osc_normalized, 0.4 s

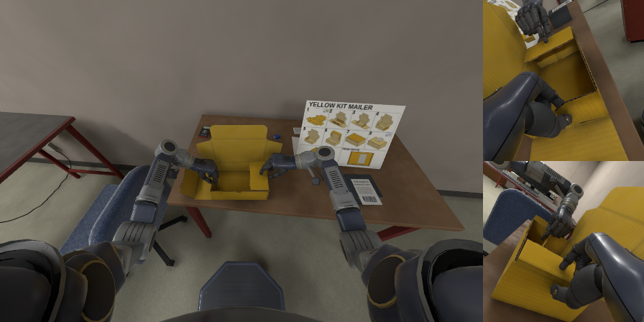R 490 -104 87, 0 53 -85, 12 84 53, 15, tips 15 25 124, 16 66 124, 6 44 66, -10 41 59, -21 40 53. L 479 122 43, -17 -22 -96, -14 97 -20, 0, tips 15 -41 124, 17 -52 125, 6 -45 63, -10 -43 55, -22 -42 51. Base. Head 0 52. Camera 108 -1 665, 62 0 -78, 0 -100 0

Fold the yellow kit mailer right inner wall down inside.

[0.007, 0.037, -0.095, -0.283, 0.002, 0.008, 0.65, -0.003, -0.046, 0.006, 0.000, 0.017, 0.001, 0.000, 0.002, 0.013, 0.000, -0.008, 0.007, -0.003, -0.004, 0.006, 0.000, 0.000, 0.000, 0.000, 0.000, 0.000, 1.00, 0.000, 0.000, 0.000, 0.000, 0.000, 0.000, 0.000, 0.000, 0.000, 0.000, 0.000, 0.000, 0.000, 0.000, 0.000, 0.000, 0.000, 0.000, 0.000, 0.000]
